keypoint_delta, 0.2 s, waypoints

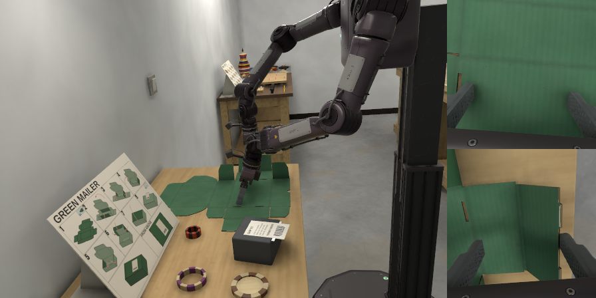R 61 567 1484, 0 100 -2, 16 2 99, 89. L 1 621 1252, -36 93 6, 16 0 99, 110. Base. Camera 639, -4 33 94, 99 11 0

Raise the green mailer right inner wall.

R505540538501497498499503490 L501517497507501502505503502 B500500501
